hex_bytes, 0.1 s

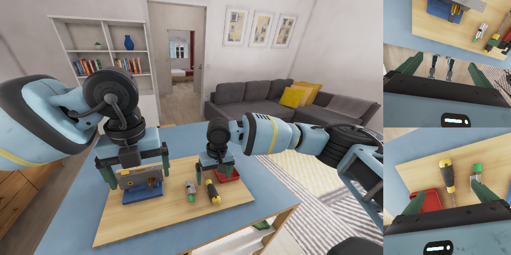R 86 418 327, 2 100 -5, -97 0 -25, 110. L -123 261 209, 0 100 0, 95 0 30, 110. Base. Camera 508, 0 51 86, 100 0 0

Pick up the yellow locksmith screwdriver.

800800800800800800000800800800800800800000800800800
